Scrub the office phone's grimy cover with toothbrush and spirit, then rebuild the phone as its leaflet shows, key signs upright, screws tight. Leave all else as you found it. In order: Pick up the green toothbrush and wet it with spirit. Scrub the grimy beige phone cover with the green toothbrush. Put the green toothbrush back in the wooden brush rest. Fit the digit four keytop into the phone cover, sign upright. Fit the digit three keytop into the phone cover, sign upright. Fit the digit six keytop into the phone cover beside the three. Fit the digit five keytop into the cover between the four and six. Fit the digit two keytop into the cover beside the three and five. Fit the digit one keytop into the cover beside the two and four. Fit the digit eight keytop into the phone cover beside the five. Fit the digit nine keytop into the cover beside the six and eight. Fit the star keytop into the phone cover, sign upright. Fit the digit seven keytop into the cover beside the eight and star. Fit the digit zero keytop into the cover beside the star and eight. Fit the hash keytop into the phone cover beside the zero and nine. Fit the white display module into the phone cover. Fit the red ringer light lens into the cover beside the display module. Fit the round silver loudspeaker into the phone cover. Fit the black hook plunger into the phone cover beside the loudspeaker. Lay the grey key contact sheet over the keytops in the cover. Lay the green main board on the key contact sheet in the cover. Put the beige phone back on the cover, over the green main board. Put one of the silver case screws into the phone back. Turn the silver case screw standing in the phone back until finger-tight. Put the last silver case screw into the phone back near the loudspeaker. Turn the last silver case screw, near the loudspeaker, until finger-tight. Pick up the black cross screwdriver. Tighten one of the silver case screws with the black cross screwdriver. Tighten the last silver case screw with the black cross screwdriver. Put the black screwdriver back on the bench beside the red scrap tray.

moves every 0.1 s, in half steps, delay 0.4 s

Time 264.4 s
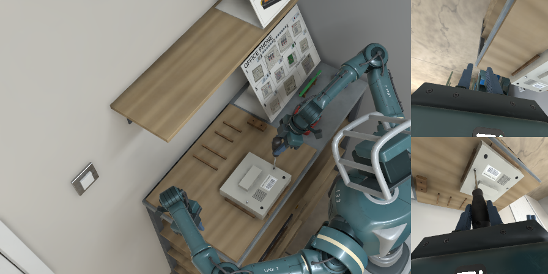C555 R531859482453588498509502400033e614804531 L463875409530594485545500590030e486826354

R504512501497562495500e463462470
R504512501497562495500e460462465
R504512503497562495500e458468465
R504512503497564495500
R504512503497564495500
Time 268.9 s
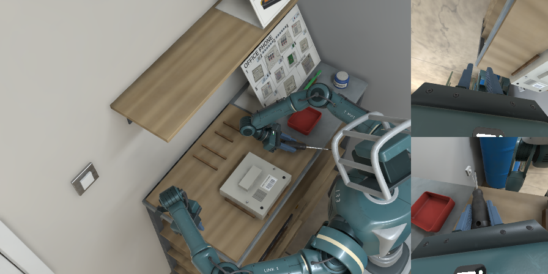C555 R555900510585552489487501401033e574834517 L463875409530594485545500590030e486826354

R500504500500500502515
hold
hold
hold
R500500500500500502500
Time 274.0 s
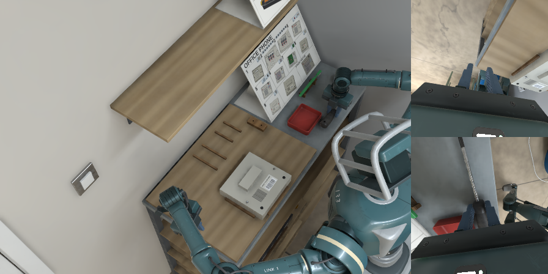C555 R600906551497600497579500438026e672838528 L463875409530594485545500590030e486826353

R500502500
hold
hold
R500502500500500500522
hold
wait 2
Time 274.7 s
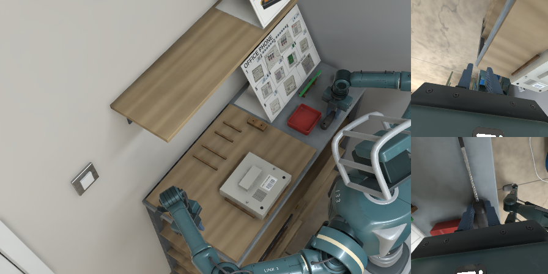C555 R600908551497600497579501438026e671838528 L463875409530594485545500590030e486826354

hold
hold
R500492500
R500482500
R500464500
R500442500
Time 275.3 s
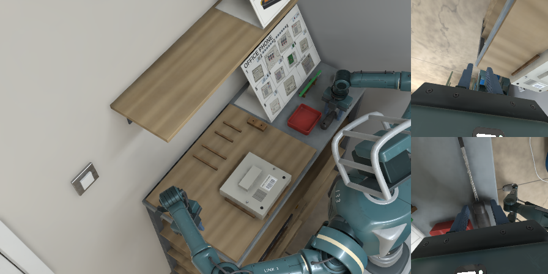C555 R600909551497600497579501438048e671838528 L463875409530594485545500590030e486826354

R500410502
R500374502
R502378502
R502420502
R500464502
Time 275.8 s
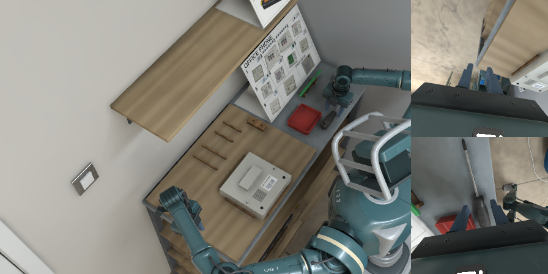C555 R600901551497600497579501438048e672839527 L463875409530594485545500590030e486826354

R500490500
R500498500
R500500500502500500500
hold
hold
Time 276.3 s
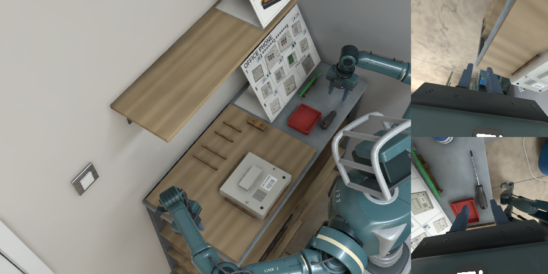C555 R600877552497600497579501438048e671837528 L463875409530594485545500590030e486826354

hold
hold
hold
hold
hold
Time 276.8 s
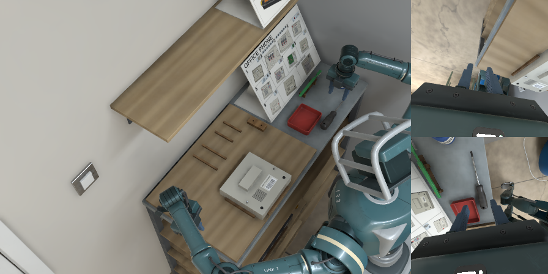C555 R600876552497600498579501438048e671837528 L463875409530594485545500590030e486826354

hold
hold
hold
hold
hold
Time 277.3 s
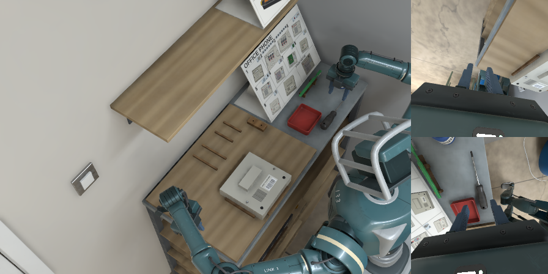C555 R600876552497600498579501438048e671837528 L463875409530594485545500590030e486826354

done
